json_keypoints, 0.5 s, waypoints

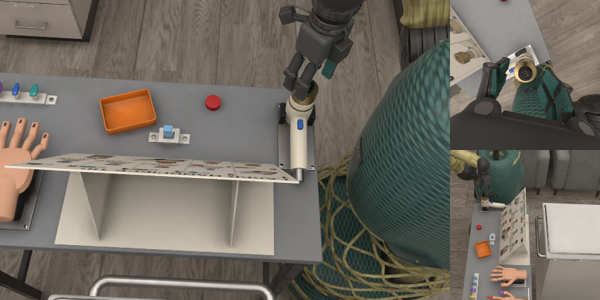R 357 -44 161, 0 1 -100, -65 -76 -1, 66. Camera 489 485 844, 1 -46 -89, -99 -11 4
{"arm": {"points": [356.6, -44.4, 280.8, 385.0, -10.9, 161.1, 328.9, -76.3, 160.4]}}

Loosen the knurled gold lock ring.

{"arm": {"points": [353.7, -44.0, 243.0, 374.5, -22.9, 123.1, 332.9, -63.6, 122.9]}}
